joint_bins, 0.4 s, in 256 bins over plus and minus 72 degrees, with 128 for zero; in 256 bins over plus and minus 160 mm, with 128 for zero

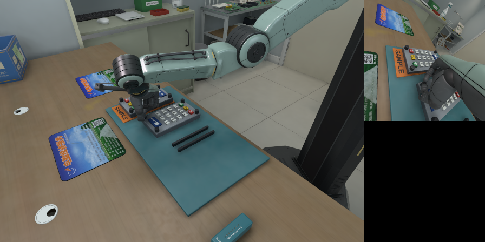R joints -15 54 40 -33 -109 112, 742 54 40, 1 2 -100, -24 -97 -2, 1, tips 21 41 129, 24 69 131, 8 54 75, -14 52 67. Torso joints 531. Base. Camera 656 705 522, -6 -78 -62, -100 9 -2

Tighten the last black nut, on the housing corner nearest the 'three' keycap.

127 108 167 120 138 80 11 128 127 128 128 130 128 128 128 128 128 128 128 128 128 128 128
